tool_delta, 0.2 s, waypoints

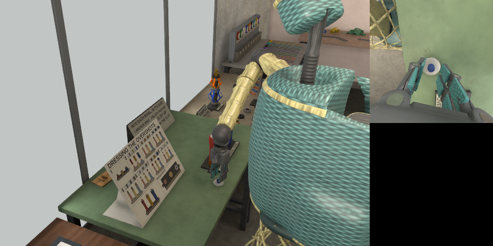R 166 1008 1347, 0 100 1, -75 -1 66, 36. Base. Camera 1064, 0 47 88, 100 0 0

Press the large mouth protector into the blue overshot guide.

R499501516 B500500500
